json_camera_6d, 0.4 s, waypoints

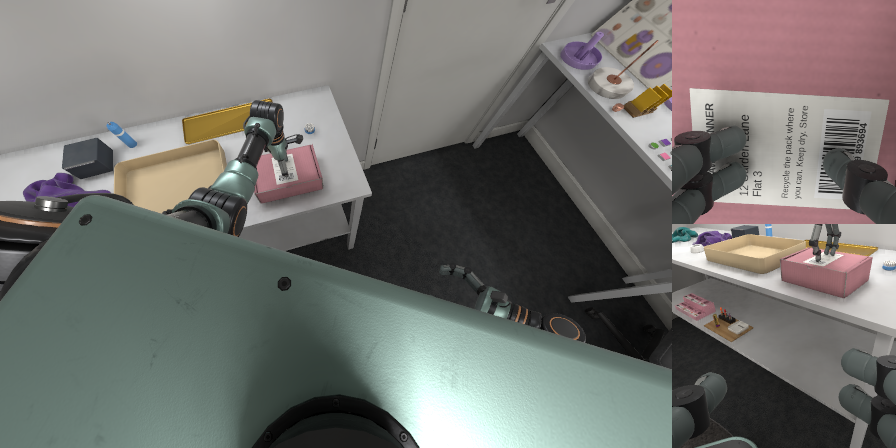R 260 153 627, -80 -32 50, 53 -78 34, 65, tips 0 -42 145, 12 41 146, -12 40 147. L -183 -204 881, -1 34 94, 25 91 -33, 44, tips 0 32 145, 12 -30 146, -12 -30 146. Base. Head 17 68. Camera 826, 0 -38 -92
{"right": {"position": [0.260, 0.153, 0.627], "rotation": [-0.283, -0.537, -0.795, 0.528, -0.779, 0.339], "gripper": 0.065, "thumb": [0.000, -0.042, 0.145], "index": [0.012, 0.041, 0.146], "middle": [-0.012, 0.040, 0.147]}, "left": {"position": [-0.183, -0.204, 0.881], "rotation": [0.967, -0.236, 0.095, 0.254, 0.908, -0.332], "gripper": 0.044, "thumb": [0.000, 0.032, 0.145], "index": [0.012, -0.030, 0.146], "middle": [-0.012, -0.030, 0.146]}, "base": [0.000, 0.000, 0.000], "head": [0.299, 1.180]}

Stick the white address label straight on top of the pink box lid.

{"right": {"position": [0.259, 0.151, 0.628], "rotation": [-0.284, -0.537, -0.794, 0.528, -0.779, 0.338], "gripper": 0.065, "thumb": [0.000, -0.042, 0.145], "index": [0.012, 0.040, 0.147], "middle": [-0.012, 0.040, 0.147]}, "left": {"position": [-0.185, -0.210, 0.880], "rotation": [0.967, -0.236, 0.096, 0.254, 0.907, -0.336], "gripper": 0.047, "thumb": [0.000, 0.032, 0.146], "index": [0.012, -0.032, 0.147], "middle": [-0.012, -0.032, 0.147]}, "base": [0.000, 0.000, 0.000], "head": [0.299, 1.180]}
